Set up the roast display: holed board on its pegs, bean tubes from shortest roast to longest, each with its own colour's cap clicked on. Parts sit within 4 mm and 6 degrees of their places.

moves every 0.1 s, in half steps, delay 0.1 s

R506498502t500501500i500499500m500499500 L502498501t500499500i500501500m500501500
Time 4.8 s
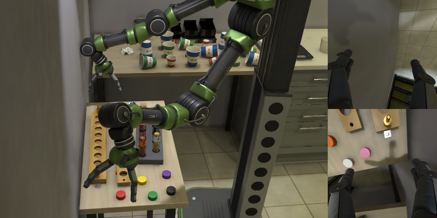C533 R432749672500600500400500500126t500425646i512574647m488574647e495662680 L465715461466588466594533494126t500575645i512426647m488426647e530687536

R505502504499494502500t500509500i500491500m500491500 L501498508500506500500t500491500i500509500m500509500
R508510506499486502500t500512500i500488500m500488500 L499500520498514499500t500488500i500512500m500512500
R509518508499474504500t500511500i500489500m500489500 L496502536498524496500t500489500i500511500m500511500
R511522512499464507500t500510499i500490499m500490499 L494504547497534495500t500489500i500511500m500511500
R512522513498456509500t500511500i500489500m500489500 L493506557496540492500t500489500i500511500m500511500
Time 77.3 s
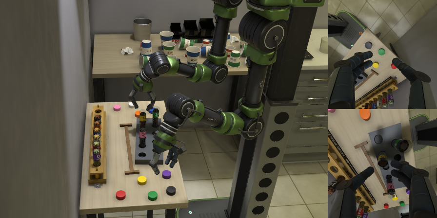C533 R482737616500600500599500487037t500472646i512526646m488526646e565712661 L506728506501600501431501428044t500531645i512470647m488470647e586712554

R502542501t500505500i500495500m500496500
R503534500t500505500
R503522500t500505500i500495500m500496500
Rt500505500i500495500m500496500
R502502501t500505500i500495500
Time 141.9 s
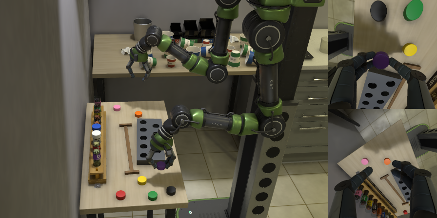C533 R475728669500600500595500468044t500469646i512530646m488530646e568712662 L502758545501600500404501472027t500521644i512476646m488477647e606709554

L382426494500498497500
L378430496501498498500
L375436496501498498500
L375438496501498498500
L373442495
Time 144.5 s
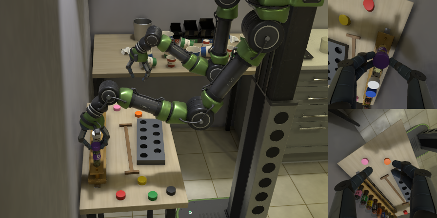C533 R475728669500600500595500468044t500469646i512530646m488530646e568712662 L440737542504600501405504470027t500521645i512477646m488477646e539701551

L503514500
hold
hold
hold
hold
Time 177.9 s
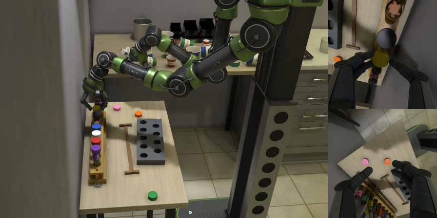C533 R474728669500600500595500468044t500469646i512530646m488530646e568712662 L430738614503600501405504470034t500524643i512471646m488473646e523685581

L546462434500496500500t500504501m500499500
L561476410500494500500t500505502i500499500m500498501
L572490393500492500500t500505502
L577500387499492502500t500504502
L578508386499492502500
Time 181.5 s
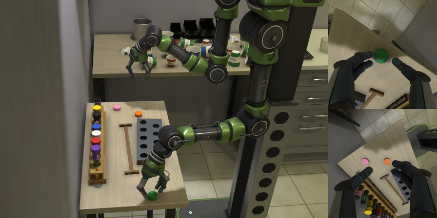C533 R475728669500600500595500468044t500469646i512530646m488530646e568712662 L496768514500600500418500442043t500530645i512471646m488471647e591711556

L503524500t500495500i500504500m500505500
Lt500495500i500504500m500505500
L503504500t500495500i500504500m500505500
Lt500499500i500504500m500505500
Lt500496499i500502500m500503499
Lt500488496i500508498m500508497
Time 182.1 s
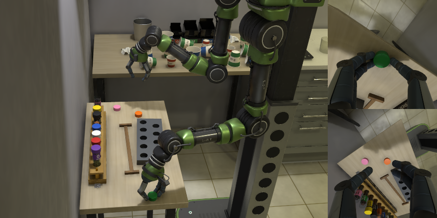C533 R475728669500600500595500468044t500469646i512530646m488530646e568712662 L497771514500600500418500442031t500525646i512476646m488477647e591711556

L502490501t500480492i500512496m500513495
L502474501t500480492i500514495m500514495
L495448509i500515495m500515495
L488422524500502500500t500483494i500516495
L474406546501504498500
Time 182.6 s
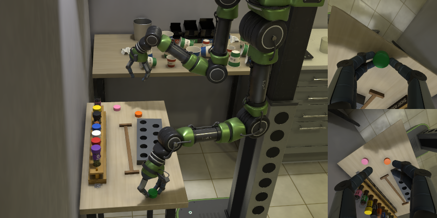C533 R474728668500600500595500468044t500469646i512530646m488530646e568712662 L496767515500600500418500442028t500522644i512476646m488478646e591711556

L460402569501506498500
L448412587501508498500
L439424600501508498500
L437436609501508498500
L433446613501510498500
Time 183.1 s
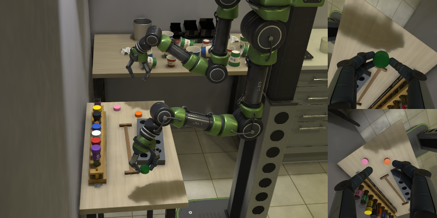C533 R475728669500600500595500468044t500469646i512530646m488530646e568712662 L486749530501600500416501446028t500522644i512476646m488478646e585712554

L433454616501510498500
L432460618501510498500
L431464619503510500500
L429468621503512500500
L429472621503512500500
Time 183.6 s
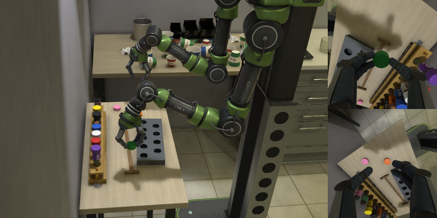C533 R474728669500600500595500468044t500469646i512530646m488530646e568712662 L472740554502600501412502452028t500522644i512476646m488478646e570711554

L429474621501512498500
L429476621501510498500
L429476621500510500500
L429478621503510500500
L429480621503510500500
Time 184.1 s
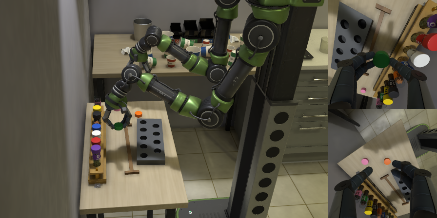C533 R474728669500600500595500468044t500469646i512530646m488530646e568712662 L457735579503600501409503459028t500522644i512476646m488478646e552706562

L431482619503510500500
L431482619502510501500
L429484621502510501500
L429486621502510501500
L432492618
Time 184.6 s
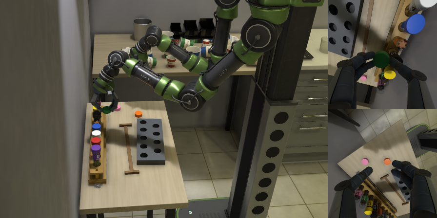C533 R474728669500600500595500468044t500469646i512530646m488530646e568712662 L441732604504600501406504466028t500522644i512476646m488478646e535696574

L435496610500506500500
L448504590
L464512564502504501500
L479514537
hold
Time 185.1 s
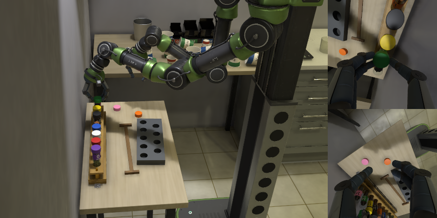C533 R474728669500600500595500468044t500469646i512530646m488530646e568712662 L429733624505600501405505469028t500522644i512476646m488478646e521680587

hold
hold
hold
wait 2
L504502501
L504504501
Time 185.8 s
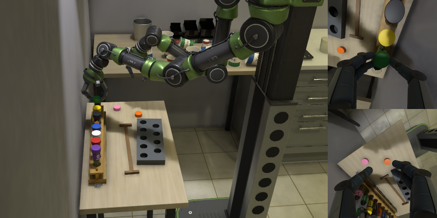C533 R474728669500600500595500468044t500469646i512530646m488530646e568712662 L428734625504600501405504470028t500522644i512476646m488478646e519677588

L504508501
L503510500
L503510500
L504512498
L504512498
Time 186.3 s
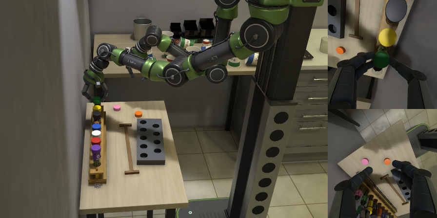C533 R474728669500600500595500468044t500469646i512530646m488530646e568712662 L429736626504600501405504470028t500522644i512476646m488478646e519677588

L503514497
L503510497t500484495i500517494
hold
hold
L504500498
